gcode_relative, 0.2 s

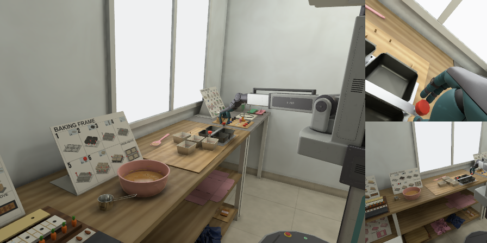R 774 -176 95, -1 -1 -100, 100 8 -1, 32, tips 15 24 122, 23 71 123, 7 71 123, -8 31 77, -17 31 68. Base. Camera -222 1418 570, 64 -72 -25, -74 -67 4

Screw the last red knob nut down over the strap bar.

G91 G1 X0.6 Y0.0 Z0.2 A0.1 B-0.3 C22.0 S32.5
M100 (little) -0.1 0.5 1.2
